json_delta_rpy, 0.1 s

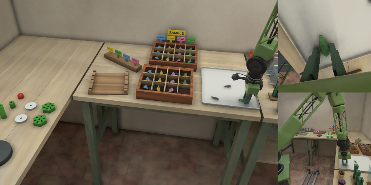R 680 -130 7, 10 -8 -99, 79 -60 13, 25. Base. Camera -31 787 831, 72 -35 -60, -43 -90 1

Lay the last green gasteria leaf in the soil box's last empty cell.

{"arm": {"position": {"x": 0.3, "y": 0.0, "z": -1.5}}}
